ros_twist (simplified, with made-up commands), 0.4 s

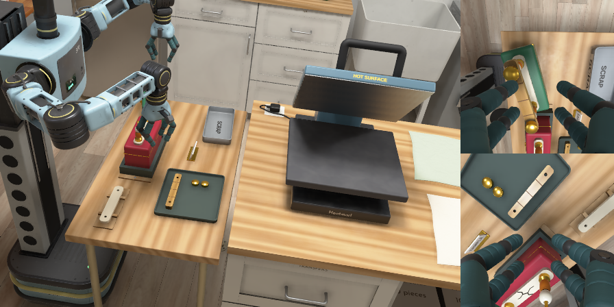R 436 -155 192, 1 0 -100, -72 -69 -1, 32, tips 19 -24 130, 19 24 131, -19 25 131, -19 -24 131. L 353 269 254, 0 0 -100, 100 0 0, 44, tips 19 30 131, 19 -30 131, -19 -30 131, -19 30 131. Base. Camera 736 -1334 1090, -4 79 -61, 99 12 9

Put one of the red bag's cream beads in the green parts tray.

right_twist: {linear: {x: -0.097, y: 0.061, z: 0.078}, angular: {x: 0.01, y: -0.02, z: 0.90}}
right_gripper: {position: 0.032}
right_thumb: {thumb_x: 0.000, thumb_y: 0.000, thumb_z: 0.000}
right_index: {index_x: 0.000, index_y: 0.000, index_z: 0.000}
right_middle: {middle_x: 0.000, middle_y: 0.000, middle_z: 0.000}
right_ring: {ring_x: 0.000, ring_y: 0.000, ring_z: 0.000}
left_twist: {linear: {x: 0.000, y: 0.000, z: 0.000}, angular: {x: 0.00, y: 0.00, z: 0.00}}
left_gripper: {position: 0.044}
left_thumb: {thumb_x: 0.000, thumb_y: 0.000, thumb_z: 0.000}
left_index: {index_x: 0.000, index_y: 0.000, index_z: 0.000}
left_middle: {middle_x: 0.000, middle_y: 0.000, middle_z: 0.000}
left_ring: {ring_x: 0.000, ring_y: 0.000, ring_z: 0.000}
cmd_vel: {linear: {x: 0.000, y: 0.000}, angular: {z: 0.000}}
